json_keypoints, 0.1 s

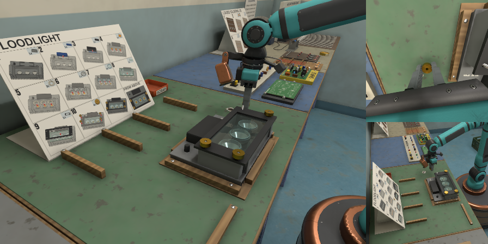R 533 231 54, 0 0 -100, -51 86 0, 23. Camera 86 911 388, 66 -59 -47, -65 -76 4
{"arm": {"points": [533.0, 231.1, 174.1, 543.8, 212.5, 54.1, 521.8, 249.8, 54.1]}}

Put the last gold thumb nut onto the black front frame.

{"arm": {"points": [531.2, 235.0, 213.4, 539.7, 230.0, 93.4, 522.2, 239.7, 93.5]}}
